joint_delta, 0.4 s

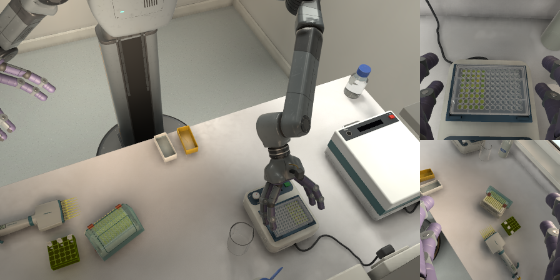R joints -24 36 62 128 -83 96 -148, 420 -387 386, 60 50 -63, 77 -58 27, 151, tips 22 -87 176, 22 87 176, -22 87 176, -22 -87 176. L joints 88 44 -107 80 -130 39 -28, 839 211 120, 72 0 -69, 0 -100 0, 144, tips 22 82 176, 22 -81 176, -22 -82 176, -22 81 176. Torso joints 786. Camera 1127 -255 1123, -50 28 -82, 41 91 6

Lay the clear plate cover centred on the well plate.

R500499501501500500500500 L520523506538509523493501t500501500i500500500m500501500r500500500
